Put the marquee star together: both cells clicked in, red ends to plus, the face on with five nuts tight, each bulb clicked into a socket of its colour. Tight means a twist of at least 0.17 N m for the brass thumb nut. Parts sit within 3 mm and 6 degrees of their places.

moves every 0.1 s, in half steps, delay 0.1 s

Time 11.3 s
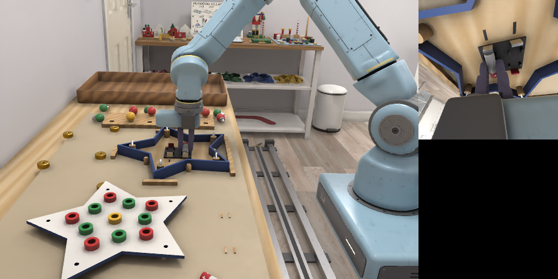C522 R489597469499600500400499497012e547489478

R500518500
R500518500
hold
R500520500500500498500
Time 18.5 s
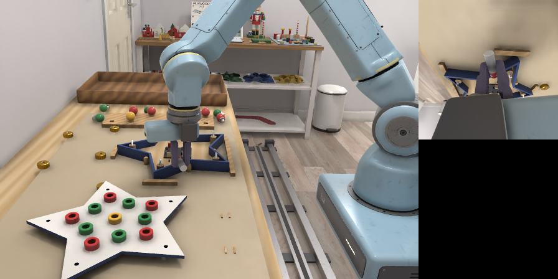C522 R488589435500600500404500471012e543485461

R472506617500528500500
R474516609500526500500
R476520601502522500500e492528550
R481516571502516500500e493522537
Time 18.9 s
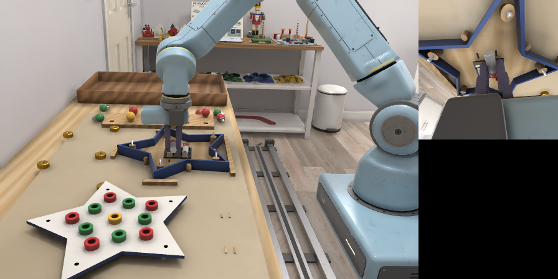C522 R482591460500600499400500491012e544489473

R488506542500510500500e497512520
R495500519
R499498506500502500500
hold
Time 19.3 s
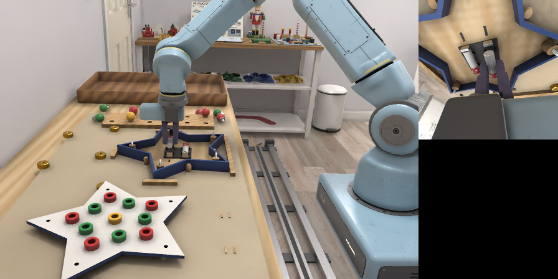C522 R480592468500600499400500497012e543492478

R500500498
hold
R500504500
R500506500
R500508500
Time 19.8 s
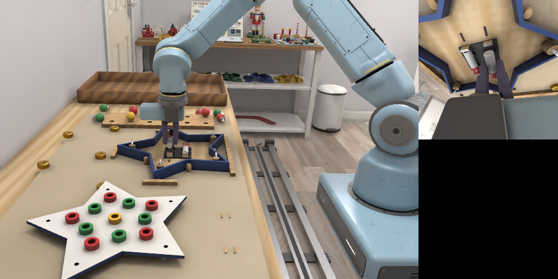C522 R480593468500600499400500497012e543492478

R500512500
R500514500
R500514500
R500516500
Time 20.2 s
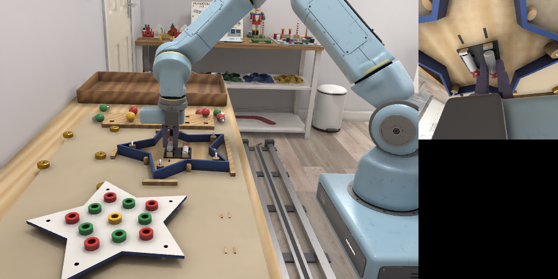C522 R480595468500600499400500497012e542493479

R500518500
R500518500
R500520500
R500516500
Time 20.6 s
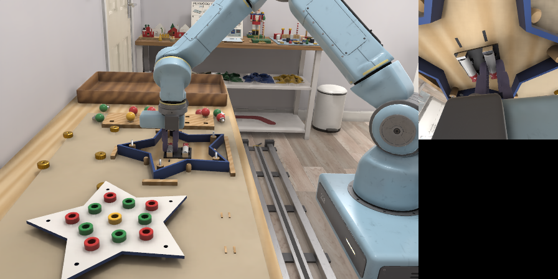C522 R479598468499600499400499497013e541494479

R500518500
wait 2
R500510500
R500502500500500498510
R500500500500500498507
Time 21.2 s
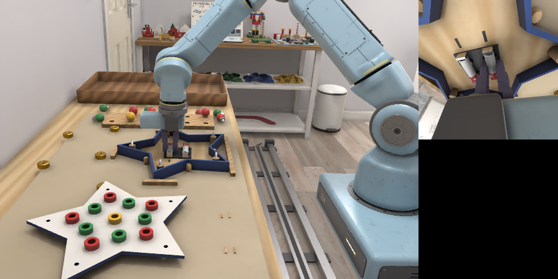C522 R479598468499600500400499497012e541494479

hold
hold
R500498500
R502490500
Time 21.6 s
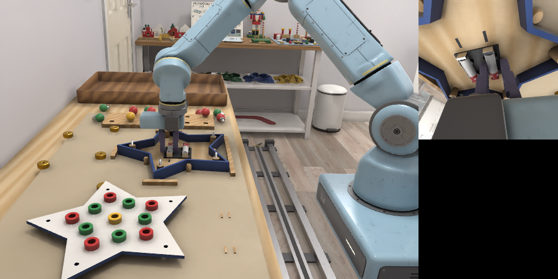C522 R480598468500600500400500497020e541494479

R504478499
R503450495
R499426485
R493422459
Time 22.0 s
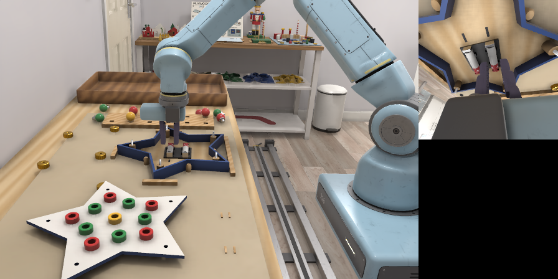C522 R480590467500600500400500497020e544491478

R488436431500500500513
R485462402
R481484384
R478500377
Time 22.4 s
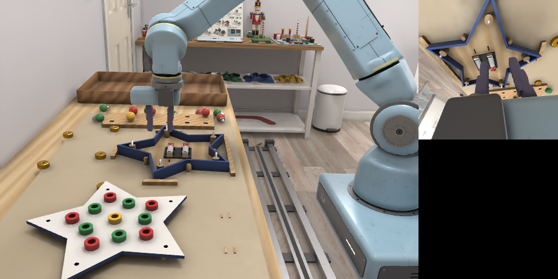C522 R478578450500600500400500497033e546485469

R479502375
R480500378
R481500376e462520444
R479502374
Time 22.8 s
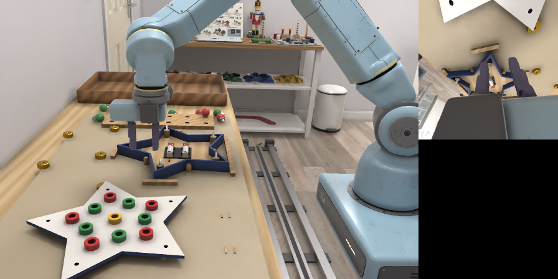C522 R473578423500600500400500497033e538488456

R478508379
R481528384
R482546395
R487542425
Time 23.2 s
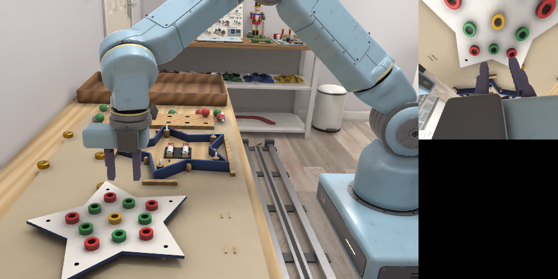C522 R469582397500600500400500497033e529494441

R493530453
R496514481
hold
hold
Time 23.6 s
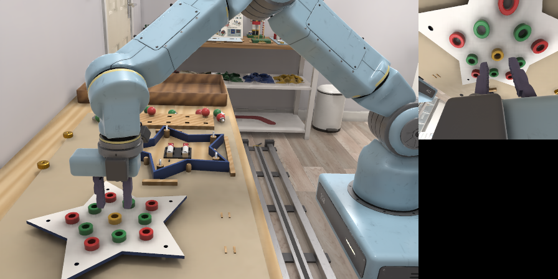C522 R467588388500600500400500497033e524501434

hold
R500508500
R500516500
R500528500
R500534500
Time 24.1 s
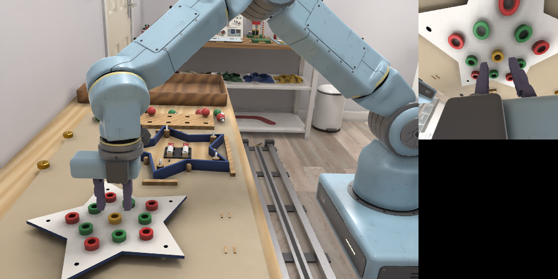C522 R467589388500600499400500497033e524501434

R494528501
R492514500500500500467
R494504501
hold
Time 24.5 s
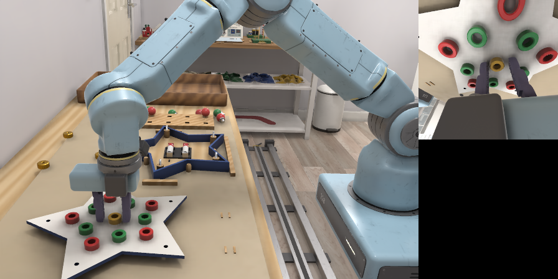C522 R466595388500600499400500497031e522504433

hold
hold
hold
hold
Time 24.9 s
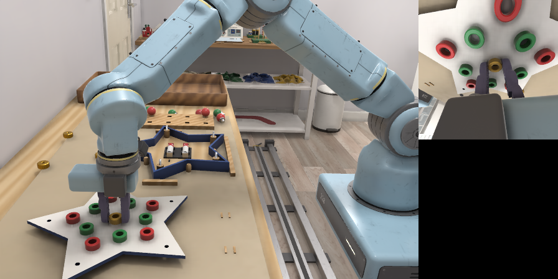C522 R466595388500600499400500497022e521504433

hold
R500488500
R500472502
R503452515
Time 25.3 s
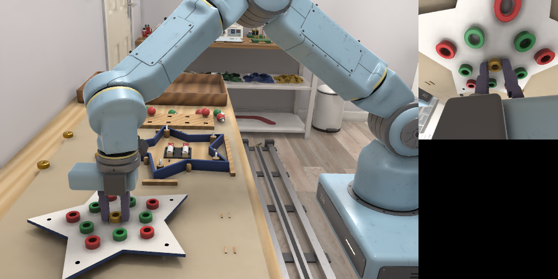C522 R466593389500600499400500497022e522504433

R508444535
R517460564
R522482588e531466561
R526494605e533470570
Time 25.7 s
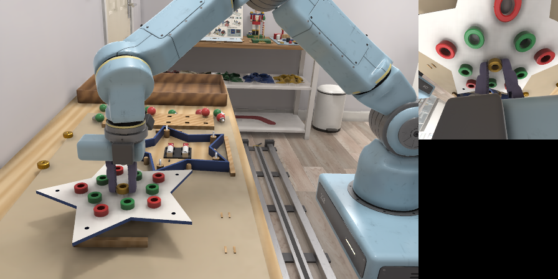C522 R468584399500600499400500497022e527497438

R528496614e537470569
R530498616e539472567
R528500614
R530500616
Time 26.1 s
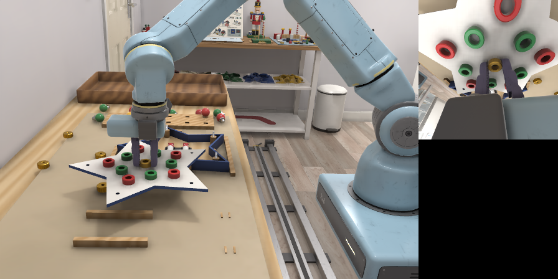C522 R474584423500600499400500497022e535491454

R530500616
R530502616
R528506614
R527508609
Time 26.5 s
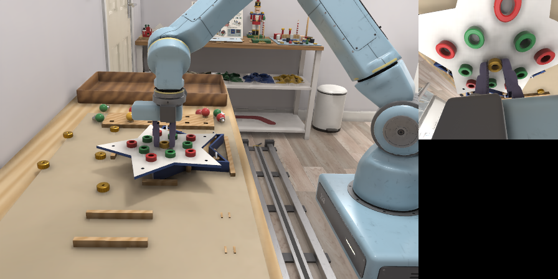C522 R481585449500600500400500497022e543487466

R523508594
R517506568
R511502542
R506500518
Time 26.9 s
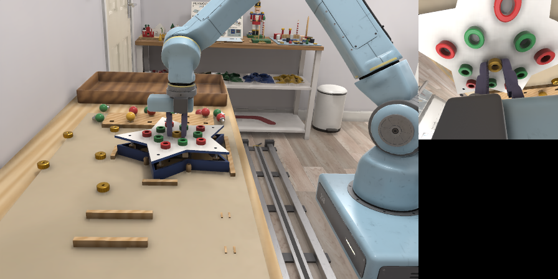C522 R485586467500600499400500497022e549486476

hold
R498500500
hold
hold
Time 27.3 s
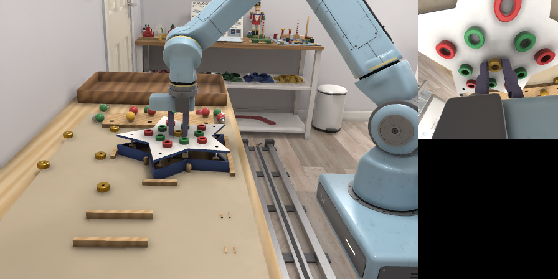C522 R486586468500600500400500497022e550486477

hold
R500500500
R500502500
R500506500
R500510500
R500512500
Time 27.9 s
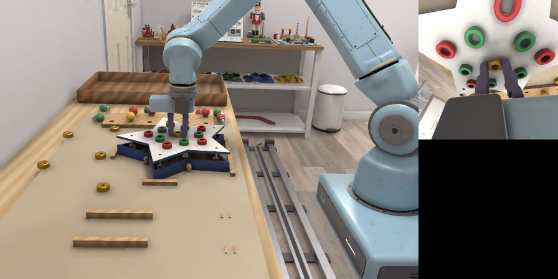C522 R485587468500600500400500497022e549487477

R500510500
R500510500
R500510500
R502510500
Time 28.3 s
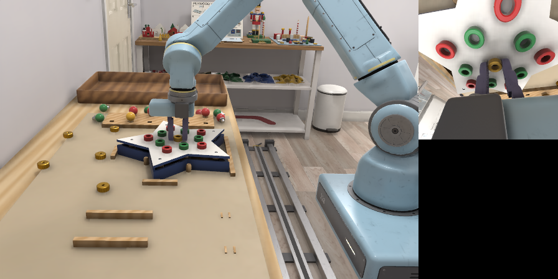C522 R485590468500600500400500497022e548488477

R502510500
R500508500
R500506498
R500504498
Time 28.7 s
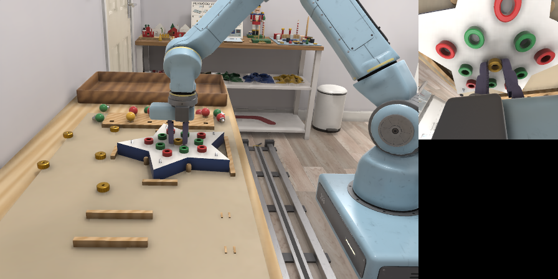C522 R486592468500600500400500497022e547489478

hold
R500500500
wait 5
R500500500500500500510
R500500500500500500508
hold
hold
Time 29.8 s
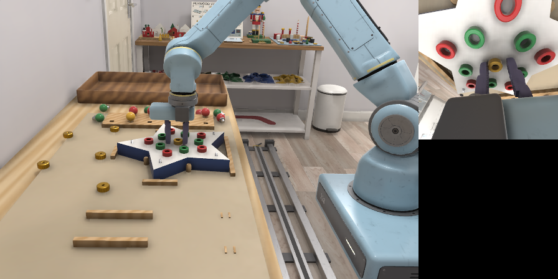C522 R486592468500600500400500497030e547489477

R500496498
R504490499
R506476499
R502454500
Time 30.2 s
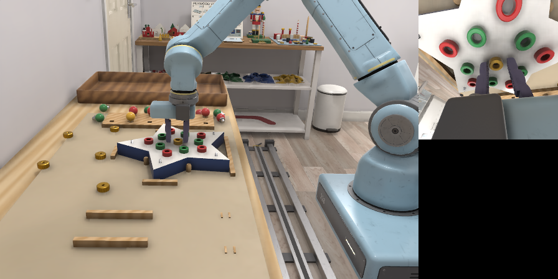C522 R486590468500600500400500497030e548488477

R488446497502494500500
R465462492506486501500
R436482484510476502504
R407494477512464503500
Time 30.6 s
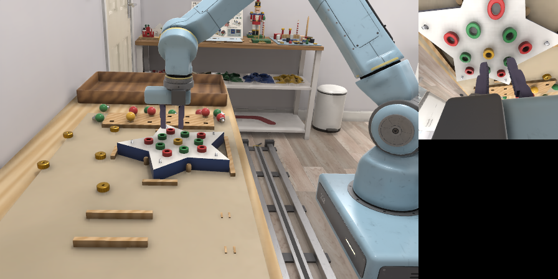C522 R481581467499600503401499490030e550485475

R387498473516454504500
R379500471517452504500
R378500470517452508500
R376502470516450510500
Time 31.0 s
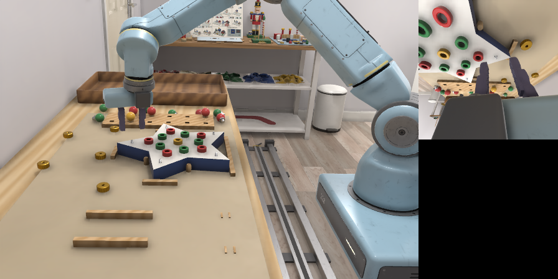C522 R457580461493599513409499458034e535495469

R376500470516450510500
R374502467514450512500
R376514470511452513500
R385536472511456515500
